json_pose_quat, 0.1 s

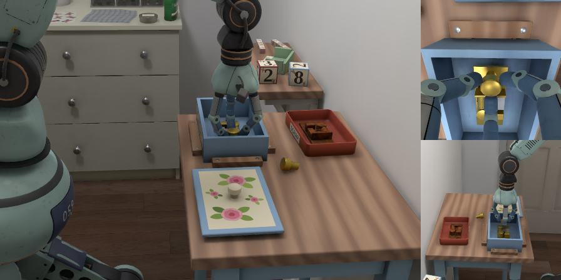R 377 68 47, 1 0 -100, -93 38 0, 26, tips 0 -21 146, 18 10 147, -18 10 146. Base. Camera 346 -911 541, -1 88 -47, 100 3 2
{"arm": {"position": [0.377, 0.068, 0.047], "rotation": [0.003, -0.558, 0.830, -0.001], "gripper": 0.026, "thumb": [0.000, -0.021, 0.146], "index": [0.018, 0.010, 0.147], "middle": [-0.018, 0.010, 0.146]}, "base": [0.000, 0.000, 0.000]}

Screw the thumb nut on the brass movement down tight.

{"arm": {"rotation": [0.003, -0.634, 0.773, -0.001], "gripper": 0.008, "thumb": [0.000, -0.018, 0.146], "index": [0.014, 0.008, 0.146], "middle": [-0.015, 0.008, 0.145]}}
